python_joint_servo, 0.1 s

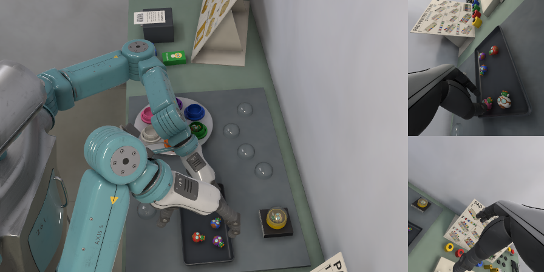R joints 127 27 -56 83 73 -115 48, 541 -171 1231, 0 0 -100, 100 0 0, 96, tips 15 -12 123, 21 106 124, 4 106 125. L joints 97 46 -82 118 59 -65 19, 545 129 904, 24 18 -95, -62 79 0, 8, tips 15 -30 124, 15 -64 125, 7 -43 75. Torso joints 197. Base. Camera 581 -563 1896, -5 66 -75, 100 6 0
right.servo_j([2.221, 0.478, -0.981, 1.442, 1.282, -2.008, 0.840])
right.gripper.move(0.096)
right.move_thumb(0.015, -0.012, 0.123)
right.move_index(0.021, 0.106, 0.124)
right.move_middle(0.004, 0.106, 0.125)
left.servo_j([1.692, 0.808, -1.436, 2.063, 1.037, -1.132, 0.332])
left.gripper.move(0.008)
left.move_thumb(0.015, -0.030, 0.124)
left.move_index(0.015, -0.064, 0.125)
left.move_middle(0.007, -0.043, 0.075)
torso.move(0.197)
base.move(0.000, 0.000, 0.000)

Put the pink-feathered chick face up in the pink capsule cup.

left.servo_j([1.656, 0.820, -1.449, 2.068, 1.003, -1.101, 0.324])
left.move_thumb(0.015, -0.031, 0.124)
